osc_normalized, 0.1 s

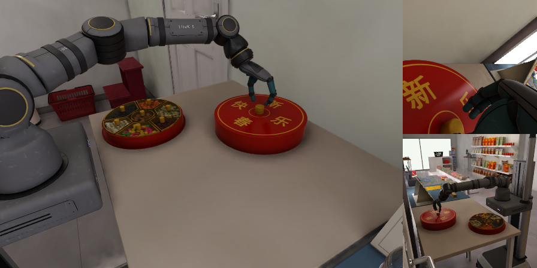R 657 0 941, 3 -5 -100, 41 -91 5, 32, tips 13 17 104, 18 62 105, 4 62 105. Base. Camera 215 -508 1254, 36 76 -54, 89 -46 -5

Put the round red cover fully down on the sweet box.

[-0.002, 0.001, -0.031, 0.001, 0.006, 0.007, 0.24, 0.000, 0.010, 0.000, 0.000, -0.006, 0.000, 0.000, -0.007, 0.000, 0.000, 0.000, 0.000]
